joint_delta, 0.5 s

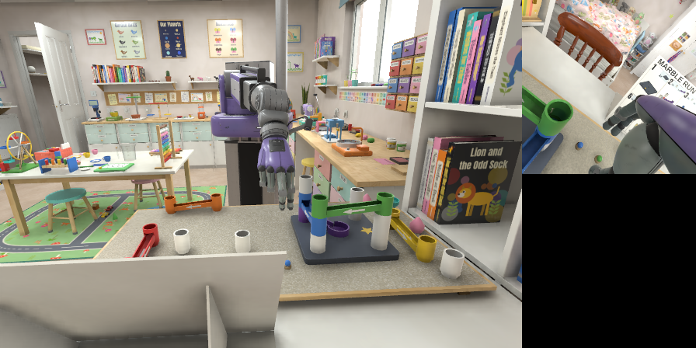R joints -22 85 99 -7 -48 14, 688 262 179, -1 2 -100, 98 20 0, 50, tips 15 15 122, 24 80 123, 7 80 123, -9 31 78, -18 32 70. Torso joints 695. Base. Camera 1247 318 415, -94 -18 -30, -18 98 -2

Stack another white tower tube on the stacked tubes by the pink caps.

R585438482541568410499t500500500i500500500m500500500r500500499l500500500 B500500500
